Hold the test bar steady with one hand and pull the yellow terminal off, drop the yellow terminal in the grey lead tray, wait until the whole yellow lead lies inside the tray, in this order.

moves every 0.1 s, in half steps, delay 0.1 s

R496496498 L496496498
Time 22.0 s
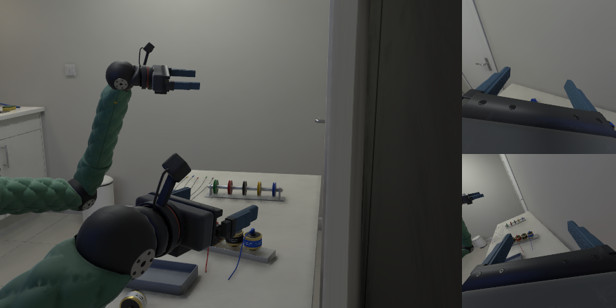C513 R495557420551507586585509448110e381605297 L476522599598507519516524404110e367620636

Re504492502
Re499472493
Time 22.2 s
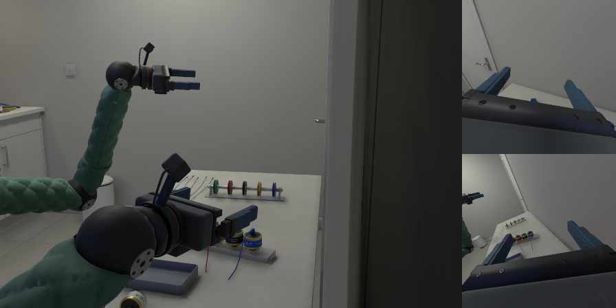C513 R495558420551507586585509448110e380604296 L476522599598507519516524404110e367620636

Re499454490 L497496497
Re497450489
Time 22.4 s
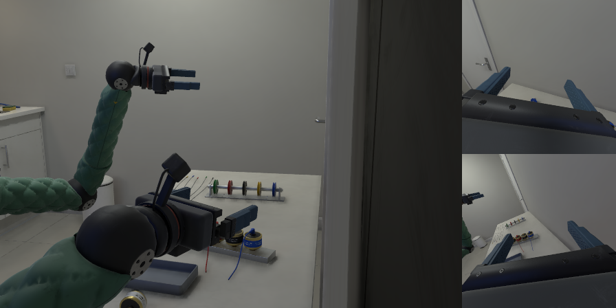C513 R495557420551507586585509448110e379598294 L476522599598507519516524404110e367620636

Re496454490
Re496462493
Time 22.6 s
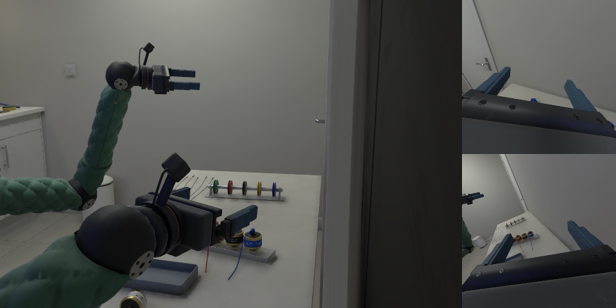C513 R495557420551507586585509448110e378593292 L476522599598507519516524404110e367620636

Re499464496
R497500497
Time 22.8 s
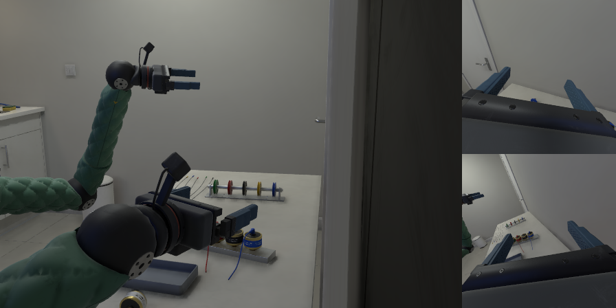C513 R495557420551507586585509448110e377588291 L476522599598507519516524404110e367620636

L497496500
hold
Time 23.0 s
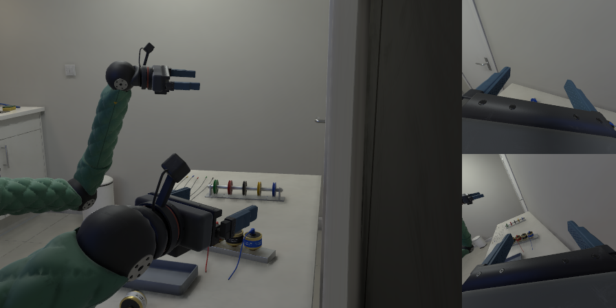C513 R495557420551507585585509448110e377587291 L476522599598507519516524404110e367620636

hold
R488504525496500501495 L489514486500504506497
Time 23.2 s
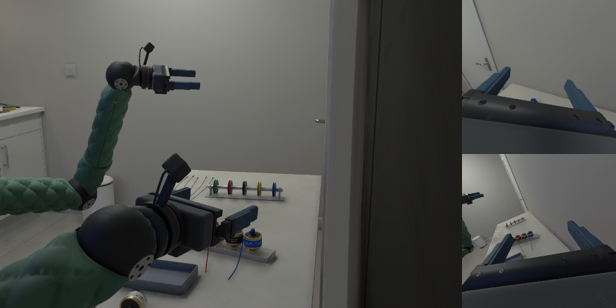C513 R495557420551507586585509448110e377587291 L476522599598507519516524404110e367620636

R479512553491500503487 L482532470498508510493
R470516576487498504500 L475546463497512514500
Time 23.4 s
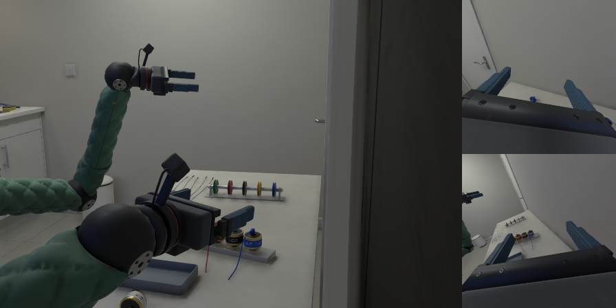C513 R493559426551510585585508448097e378582292 L475526596598511516513524404103e367622635

R466520586486498505492 L474556456497514517495
R466522591486500505500e532404536 L471560450497514520500
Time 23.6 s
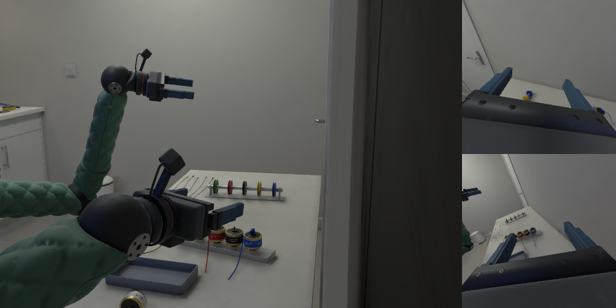C513 R490562435550516585585507448089e381574294 L472532591598517510506523403098e367626634

R463524594484498507492e534392547 L469562447497516523495
R461524595483498508500e537390559 L467566446497518523500
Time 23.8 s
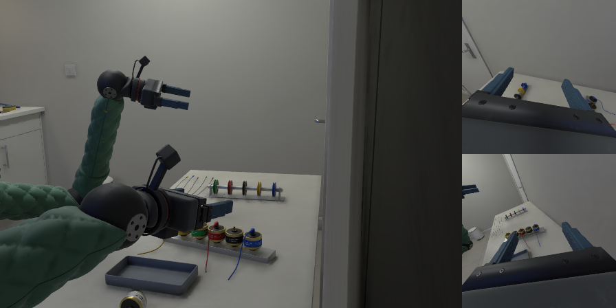C513 R487564446549521584585506448081e384561298 L469539586597525505499522402093e366629633

R461526598483498508492e540396570 L466570444497518523495
R464524598483500505500e539404576 L466566444497516523500
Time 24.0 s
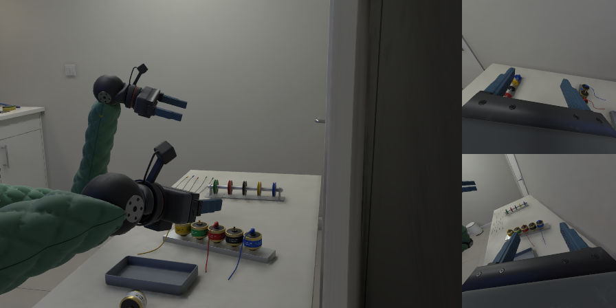C513 R483568457548528583586506449073e387548305 L465547580594533498490521403088e366633632

R461526598483500505491e542424581 L466568444497516523495
R461524595484498507500e545448582 L467564446497518523500
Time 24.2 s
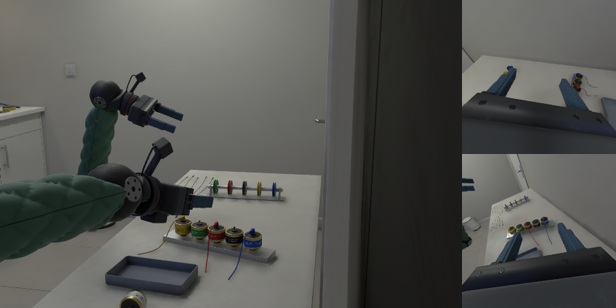C513 R479571468547534581586504449064e391539313 L462555574591541492483518403083e365636631

R461526595483498508492e549464583 L466566444497518523495
R461524595484500507500e549474586 L464566446497516523500
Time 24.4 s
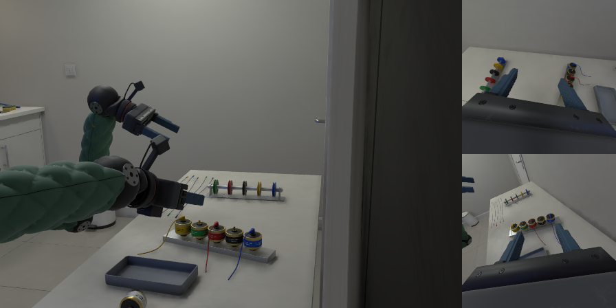C513 R476574478545541579586503449056e395534322 L458563568586548485475515404078e364639629

R460524597484500507492e549478592 L464566446497516523495
R461524598484498507500e546476597 L464566446497518523500
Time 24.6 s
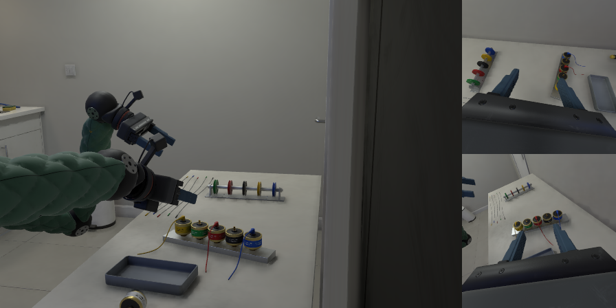C513 R471577489544547577586503449048e400531331 L455571562581555480469512406073e363642628

R463524594484498507492e542474598 L467566448495516521494
R461526595484498507500e540478605 L473568449495516521500
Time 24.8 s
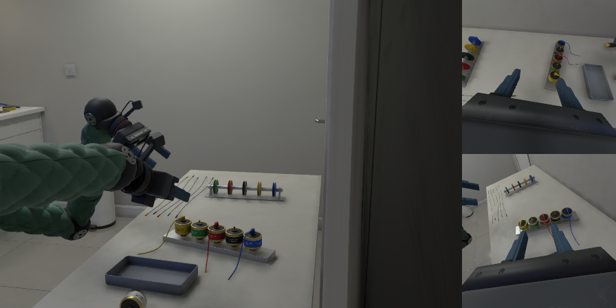C513 R468580500542552574586502450040e405528341 L451578557575561474462508408067e362645627

R466528594486498505492e536482607 L481570452497514517500
R474536591486498505500e537494608 L491572456497512514500
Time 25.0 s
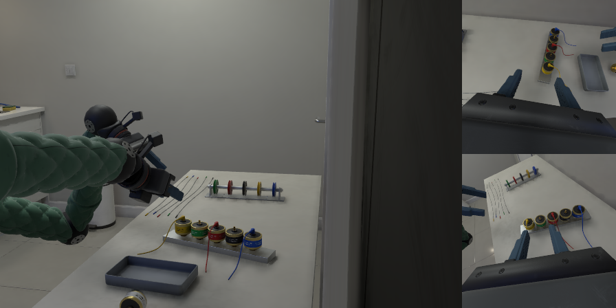C513 R464583510540557571587501450032e408525352 L449586552569565470457504410067e360649625

R483548589489500505500e539508607 L501570463498508510500
R493554576491500503500e536522596 L508562470498506507500
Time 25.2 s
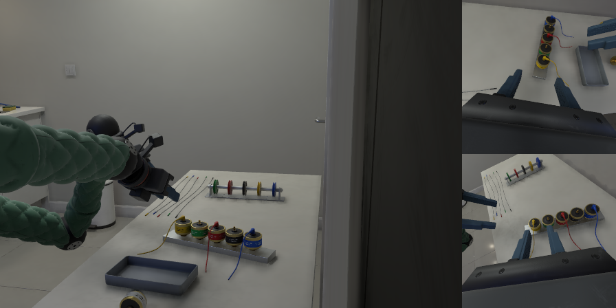C513 R463589520539562569587501451032e412525363 L449594548566568467454501411067e358653623

R503554561e532534577 L513552476
R509544541499500501500e526534556 L514540483500502503500
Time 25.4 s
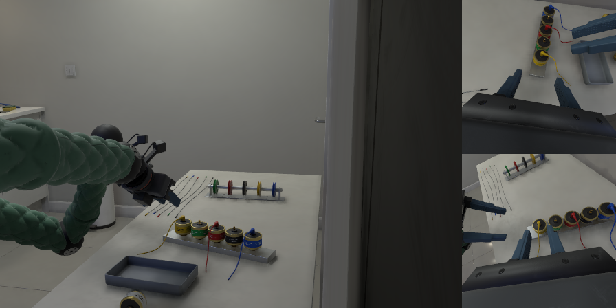C513 R463595528538563567587500451032e415528371 L451601545564569466453500412067e357656622

R508534526500500500497 L512528489501500501500
R504520513 L504514493
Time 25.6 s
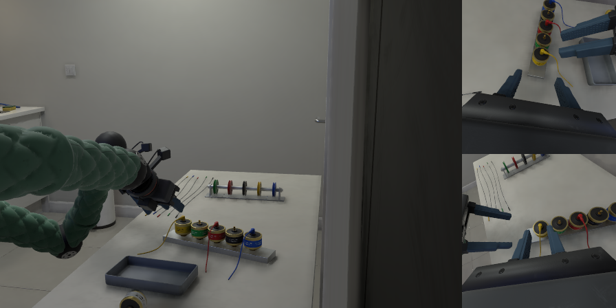C513 R465600531538564567587500451032e417531375 L453605544563569466452500412067e356658621

hold
hold
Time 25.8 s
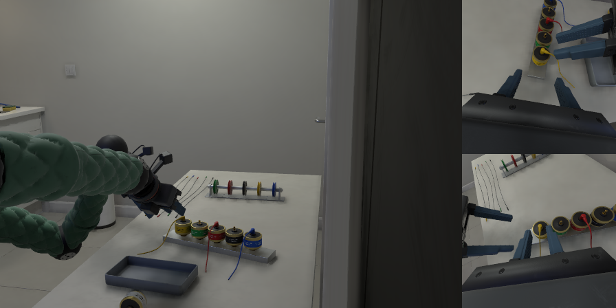C513 R465601532538563567587500451029e417532375 L453605544563569466453500412067e356658621

R496496498
hold
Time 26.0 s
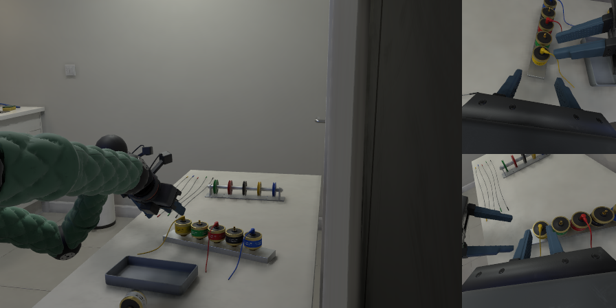C513 R465600532538563567587500451029e417531375 L453605544563569466453500412067e356658621

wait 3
R494494497 L497492497
R494492497
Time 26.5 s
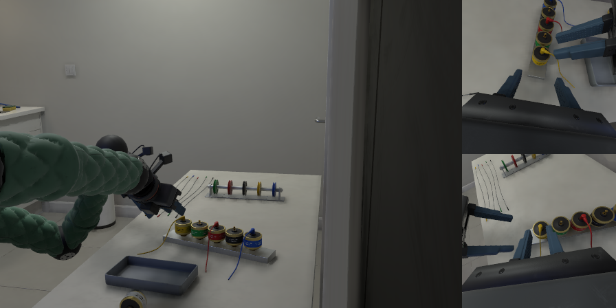C513 R465600532538563567587500451029e417531375 L453605544563569466453500412067e356658621

L496494498
L496496498
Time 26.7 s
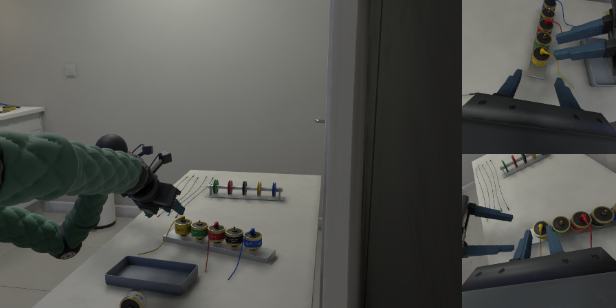C513 R465600531538563567587500451029e417531375 L453605544563569466453500412067e356658621

R497498497
R499498499500500500497 L499498499
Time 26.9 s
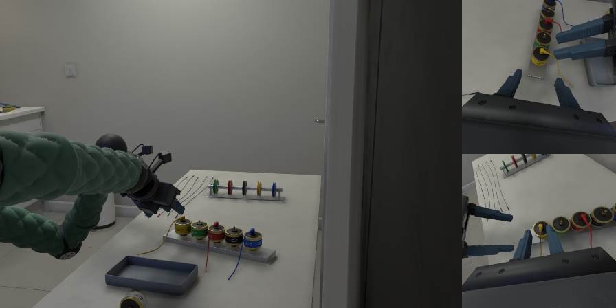C513 R465600531538563567587500451029e417531375 L453605544563569466453500412067e356658621

R501504504 L506510494
R505512511 L517526489
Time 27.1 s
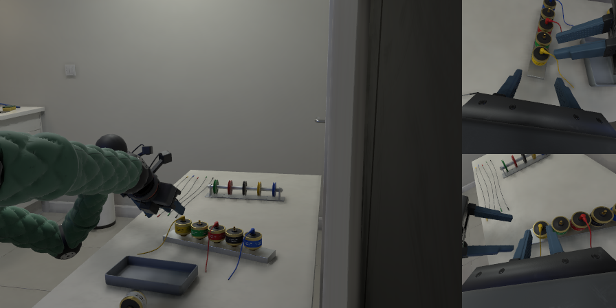C513 R465600532538563567587500451026e417532375 L453606543564569466453500412067e356658621

R510516516500502500500 L524538488
R510516516 L527542488
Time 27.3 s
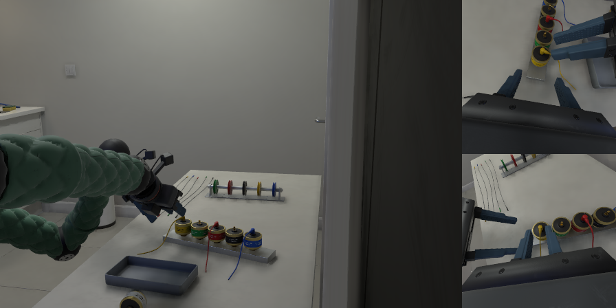C513 R466603534538564567587500450026e418533378 L456610542563569466453500412067e355660620

R508514514e509514530 L524540488
R505510511e507510527 L520532486
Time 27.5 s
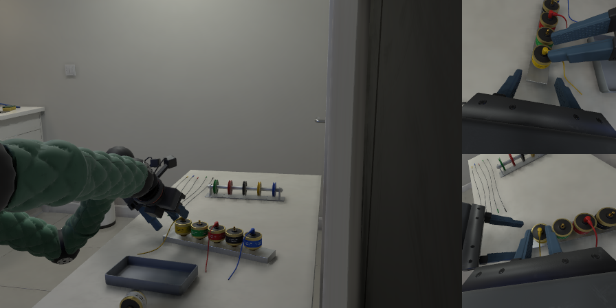C513 R468605535538564567587500450026e419534380 L459615541563570466453500412067e354662618

R504508510e508514523 L514524489
R503508506e508516520 L511518492
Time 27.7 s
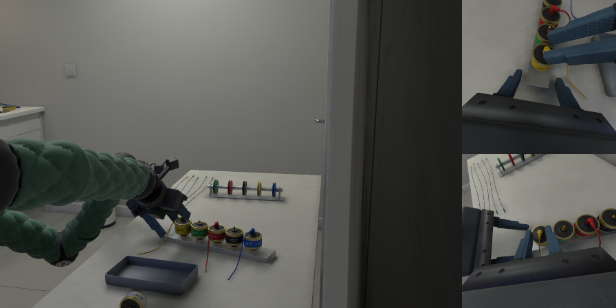C513 R468606537538564567587500450026e419535381 L461619540563570466453500412067e354663617

R501502501e507512516 L507510496
Re505512511
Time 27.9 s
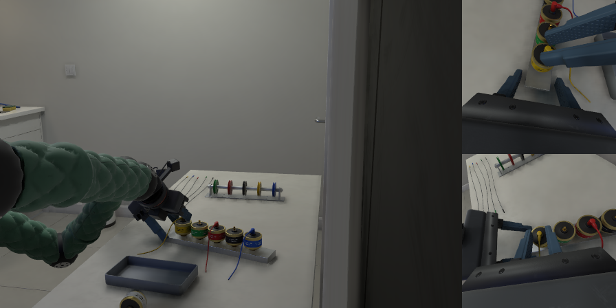C513 R469607537538564567587500450026e420536382 L463620539563569466453500412067e354664617

R497496500
R497498500500500500474 L496496498500500500460
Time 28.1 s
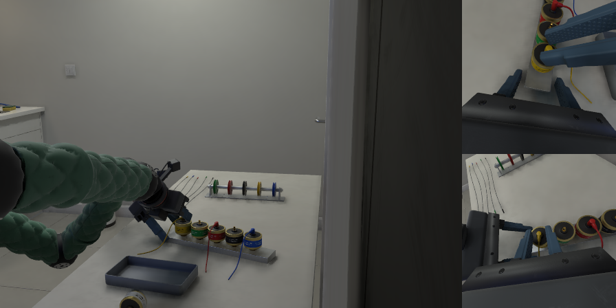C513 R469607537539563567587500450026e420536382 L463620539563569466453500412067e354664617

L497496500500500500460
L499496499500500500460
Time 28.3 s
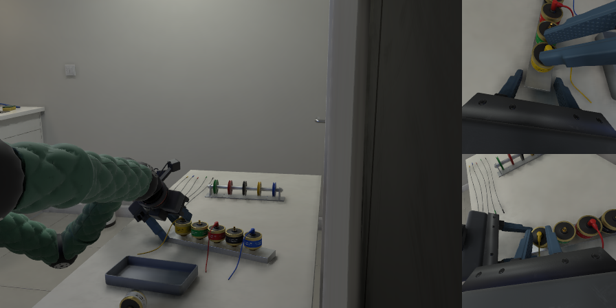C513 R469607537538564567587500450023e420536382 L462620539563569466453500412049e354664617

L499496499500500500490
L499496499500500500490
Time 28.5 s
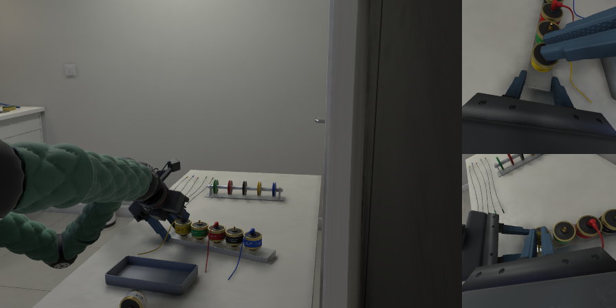C513 R469607537538564567587500450009e420536382 L462620539563569466453500412050e354664617

L499496499500500500490
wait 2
L499504499
L499510499
R497492497 L499512499
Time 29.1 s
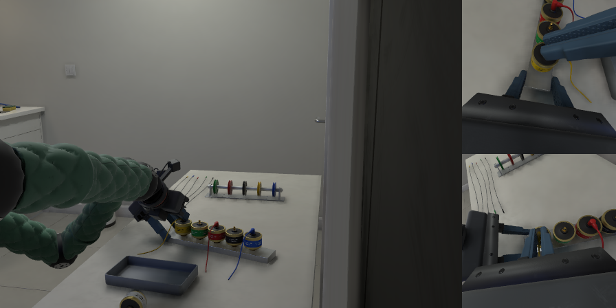C513 R469607537538564567587500450009e420536382 L462620539564569466453500412050e353664617

R497488497
R497484497
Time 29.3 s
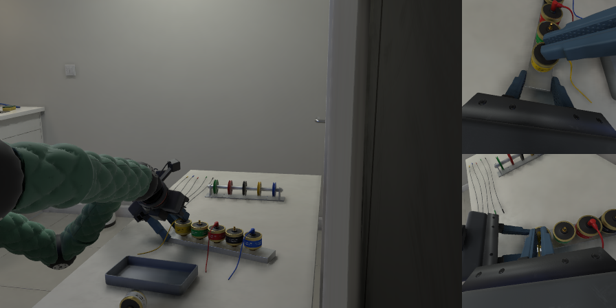C513 R469607537538564567587500450009e420536382 L462621539564568466453500412050e353665616

R497480497
R497474497
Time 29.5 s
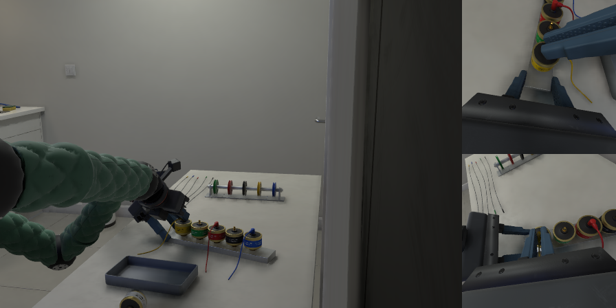C513 R469606537538564566587500450009e420535382 L462621539564568465453500412050e353665616

R497470497
R497466497
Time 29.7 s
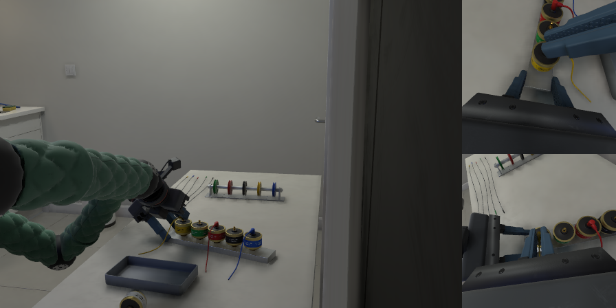C513 R469604537538564567587500450009e419534382 L462621539564568465453500412050e353665616

R497470500
R497458500e494482508
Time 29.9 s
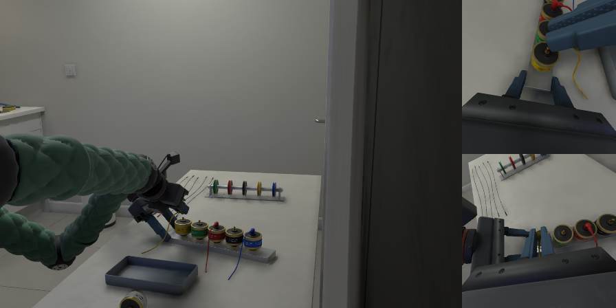C513 R469601537539563567587500450009e419532382 L462621539564568465453500412050e353665616

R497446500
R497444497 L499502499
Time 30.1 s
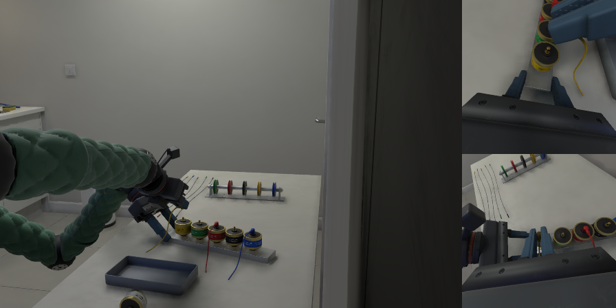C513 R469596537539563567587500450009e417529382 L462621539564568465453500412050e352665616

R497454497 L499496499
R499470499
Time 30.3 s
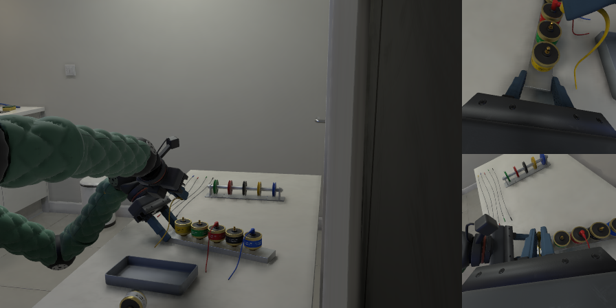C513 R469590537539564567587500450009e416527381 L462621539564569466453500412050e353665616

hold
R496494498
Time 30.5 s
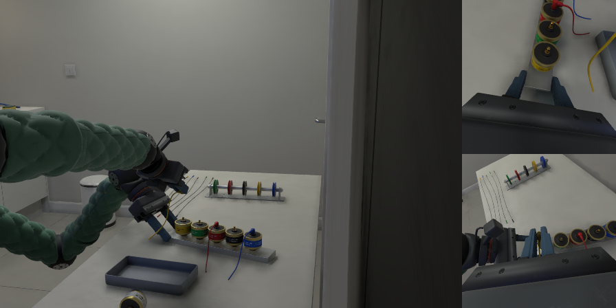C513 R469588538538564567587500450009e416526381 L462621539564569466453500412050e353664617

hold
hold
